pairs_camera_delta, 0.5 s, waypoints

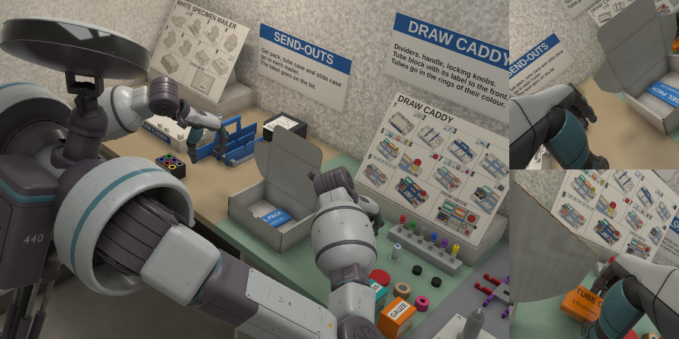R 282 183 1645, -4 82 58, 89 -23 39, 49, tips 21 22 153, 30 91 154, 6 91 154. L -142 -49 1773, -1 80 60, -83 33 -46, 67, tips 21 -14 153, 30 -102 154, 6 -102 154. Base. Camera 1963, 7 -83 -56

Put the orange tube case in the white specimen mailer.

R: position x=-16 y=-25 z=-70 rotation rx=+1.3 ry=-14.5 rz=-9.6 grip=-15 thumb thumb_x=+1 thumb_y=+15 thumb_z=-2 index index_x=+0 index_y=-9 index_z=-2 middle middle_x=+0 middle_y=-5 middle_z=-1 | L: position x=+0 y=+0 z=+0 grip=+1 thumb thumb_x=+0 thumb_y=+1 thumb_z=+0 index index_x=+0 index_y=+0 index_z=+0 middle middle_x=+0 middle_y=+0 middle_z=+0 | base forward=+0 left=+0 turn_left=+0.0
